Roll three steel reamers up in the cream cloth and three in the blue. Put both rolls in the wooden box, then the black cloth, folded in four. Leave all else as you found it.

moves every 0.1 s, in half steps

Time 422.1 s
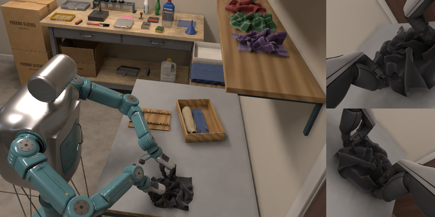C536 R510784458501600500600499500000t515534625i523549625m504549626e440726401 L524783493507600498404507528000t515463626i521446627m504450627e470730569

Lt501489496i499508497m500505497
Lt502481494i499511496m501507497
Lt503474491i498513495m501509496
Lm501508496
R501502498 L500504500501500503500
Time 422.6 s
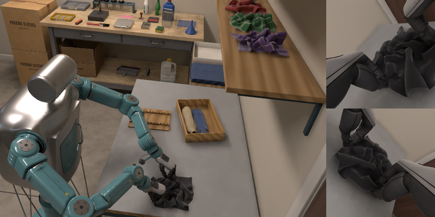C536 R510784458501600500600499500000t515534625i523549625m503549626e440726401 L524783493507600498404507528000t513464626i519449626m504452626e470730569

R501498498 L501498503502500504500i500514494
R501490498 L502492504503500507500
R500482500 L502484504502500508500
R500476500 L501476503503500507500
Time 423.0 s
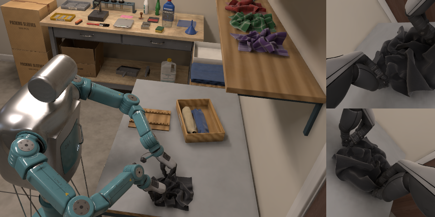C536 R510781458501600500600499500000t515534625i523549625m503549626e440725400 L524781493502600499404502528000t514463625i520448626m504452626e470728568

R502472501 L500472504502500504500
R504466500 L500466507e508478510
R506462501501502498500 L502460513499498497500e508476517
R507454504500504496500 L501452517499496494500
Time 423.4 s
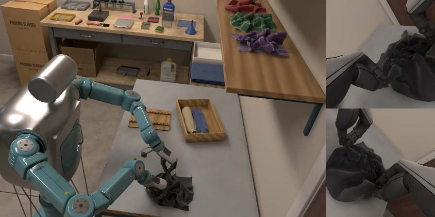C536 R511774458502600500600498499000t515534625i523549625m503549626e441722400 L524774495502600500404502527000t514463625i520448626m504452626e472724570

R509446505498504492500 L501446522498496492500
R512440507499504490500e510472499 L501440524496496491500
R513436506500504488500 L502438527497496489500
R510438506500504488500 L500440526497496489500
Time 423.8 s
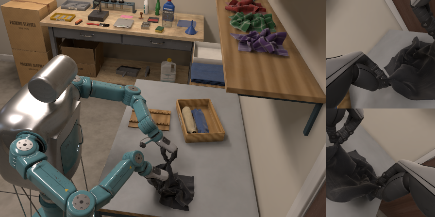C536 R513762459508600500600492496000t515534625i523549625m503549626e442717400 L524762500509600498403509525000t514463625i520448626m504452626e472720577

R510440506498504487500 L499440525497496489500
R509440508498504487500 L501440524497496489500
R506440509500504488500 L501440524497496489500e499472525
R506438509498504487500 L501438524498496487500e499470525
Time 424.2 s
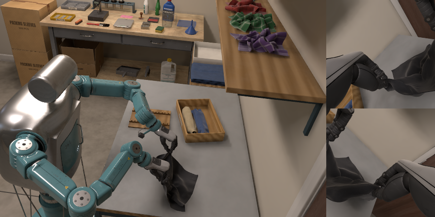C536 R516749461517598499598482493000t515534625i523549625m503549626e444713400 L525749505517598496404518521000t514463625i520448626m504452626e472715583

R506436509500504486500 L501434524497496486500e499472525
R507436511500502486500 L503436525497496486500e497476524
R507438511498502487500 L502438523498496487500
R506444509498504487500 L501444522498498487500
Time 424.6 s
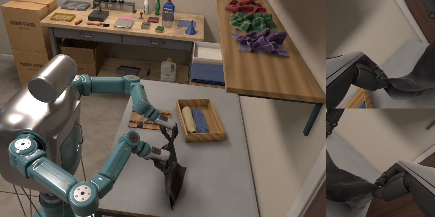C536 R518734463528596497595471491000t515534625i523549625m503550626e446708402 L526734511529596495406529518000t514463625i520448626m504452626e471710588

R505452508498504487500 L500454519497498489500
R503466507498502492500e506480506 L502466513498498492500
R502478504499500494500 L500478507
R500490500 L500490504
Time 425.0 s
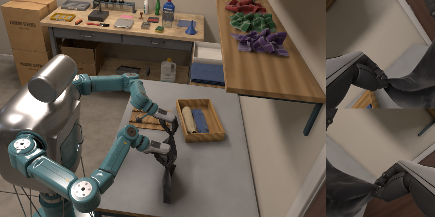C536 R518727464534594496593466490000t515534625i523549625m503550627e447704403 L526727513533594494407534517000t514463625i520448626m504452626e471707591

hold
R500500500
hold
hold
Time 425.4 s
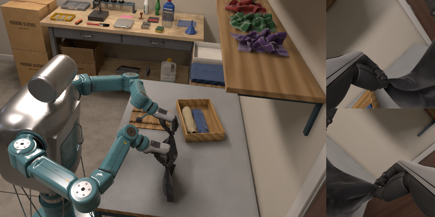C536 R518727464534594496593466490000t515534625i523549625m503550627e447704403 L526727513533594494407534517000t514463625i520448626m504452626e471707591

hold
hold
hold
hold
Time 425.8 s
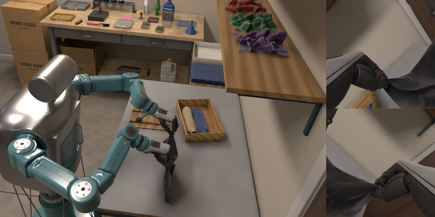C536 R518727464534594496593466490000t515534625i523549625m503550627e447704403 L526727513533594494407534517000t514463625i520448626m504452626e471707591

hold
hold
hold
hold
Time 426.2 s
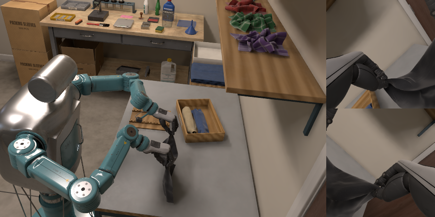C536 R518727464534594496593466490000t515534625i523549625m503550627e447704403 L526727513533594494407534517000t514463625i520448626m504452626e471707591

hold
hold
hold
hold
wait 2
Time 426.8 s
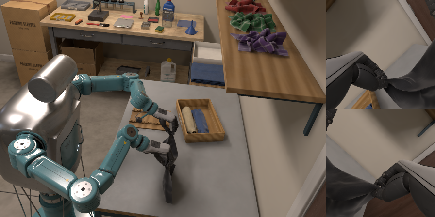C536 R518727464534594496593466490000t515534625i523549625m503550627e447704403 L526727513533594494407534517000t514463625i520448626m504452626e471707591

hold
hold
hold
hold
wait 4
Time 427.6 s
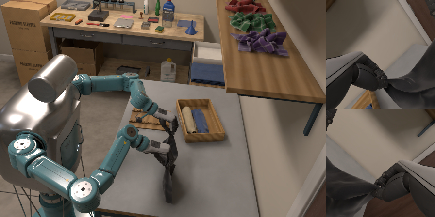C536 R518727464534594496593466490000t515534625i523549625m503550627e447704403 L526727513533594494407534517000t513463625i520448626m504452626e471707591

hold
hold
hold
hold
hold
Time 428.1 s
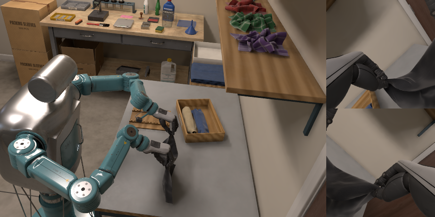C536 R518727464534594496593466490000t515534625i523549625m503550627e447704403 L526727513533594494407534517000t513463625i520448626m504452626e471707591

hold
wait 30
R500494500 L501494503499498497500
R498490499501502498500 L500490507
R498482496500502496500 L500482512500498496500
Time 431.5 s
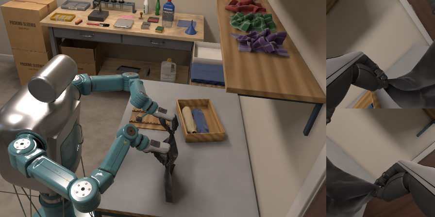C536 R518726464535594496593465490000t515534625i523549625m503550627e447704403 L526726514534594494408535516000t513463625i520448626m504452626e471707591

R498476496499502494500 L500476514499498494500
R497472493499502494500 L499472516499498494500
R497472493499504494500 L499470521500498493500
R497472493500504493500 L499472521500498493500
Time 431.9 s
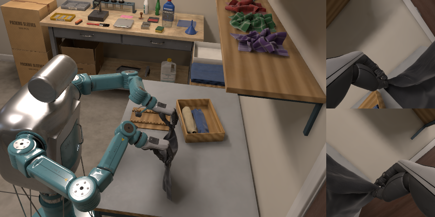C536 R518720462539592495591461488000t515534625i523549625m503550627e447702402 L526720518539592494409540514000t513463625i520448626m504452626e470705594

R498474496500502493500 L498474518499498494500
R499480497499502494500 L499480513
R499486497 L500486507499498497500e497488508
L501494503
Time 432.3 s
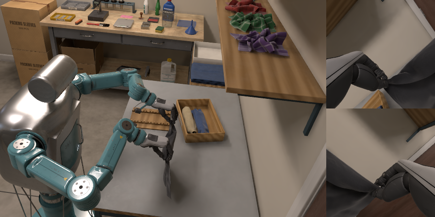C536 R518716462542591494590458487000t515534625i523549625m503550627e447700402 L526716521542591494410542513000t513463625i520448626m504452626e469703596

hold
R500500500
hold
hold
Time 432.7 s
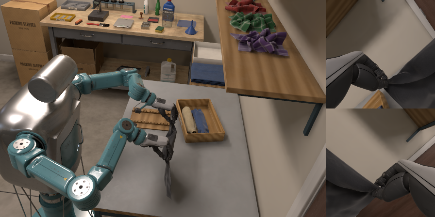C536 R518716462542591494590458487000t515534625i523549625m503550627e447700402 L526716521542591494410542513000t513463625i520448626m504452626e469703596

hold
hold
hold
hold
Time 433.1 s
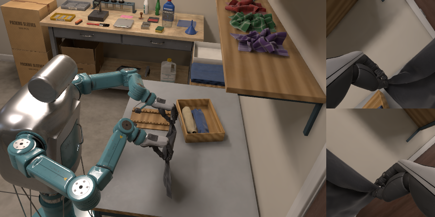C536 R518716462542591494590458487000t515534625i523549625m503550627e447700402 L526716521542591494410542513000t513463625i520448626m504452626e469703596

hold
hold
hold
hold
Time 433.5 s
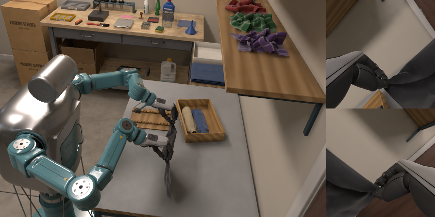C536 R518716462542591494590458487000t515534625i523549625m503550627e447700402 L526716521542591494410542513000t513463625i520448626m504452626e469703596

hold
hold
hold
hold
hold
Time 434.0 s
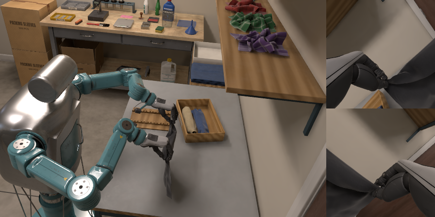C536 R518716462542591494590458487000t515534625i523549625m503550627e447700402 L526716521542591494410542513000t513463625i520448626m504452626e469703596

hold
hold
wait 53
R506500499 L507500500
R515502498 L515500498
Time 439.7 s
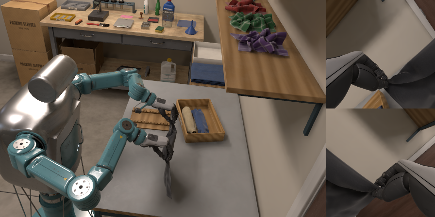C536 R518716462542591494590458487000t515534625i523549625m503550627e447700402 L526716521542591494410542513000t513463625i520448626m504452626e469703596

R526504495 L525502497
R536504494e505496508 L536504494
R545504492e507496511 L545506495
R552504492e509498515 L553506495
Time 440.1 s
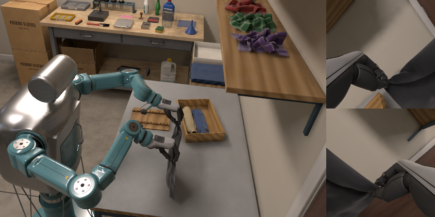C536 R524716461541591494590458487000t515534625i523549625m503550627e448700404 L532716520541591494410542513000t513463625i520448626m504452626e470703593

R553506490 L554506493
R553508490500500500500 L554506493500500500500
R547508492 L548508495
R542508493 L543510496500500500500
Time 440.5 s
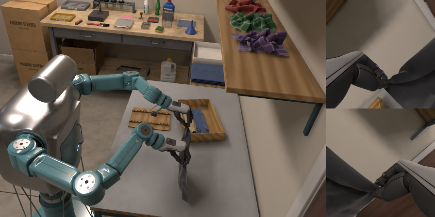C536 R536718459541591494590459487000t515534625i523549625m503550627e450700408 L545718518541591494410541513000t513463625i520448626m504452626e472704588

R531510496502500501500 L530510497
R519512495 L518512497500500500500
R506514499 L506514499499500502500
R497520501499500502500 L497520501501500503500
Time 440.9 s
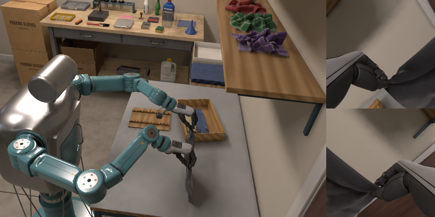C536 R541721458540591494591460487000t515534625i523549625m503550627e451702410 L549721518540592494409540513000t513463625i520449626m504452626e473705586

R490526501500500504500 L489526503501500503500
R485532502501500506500 L486532503500500504500e496508510
R480536502501500506500 L482534503501500506500
R479536503501500506500e495510492 L480534502501500506500
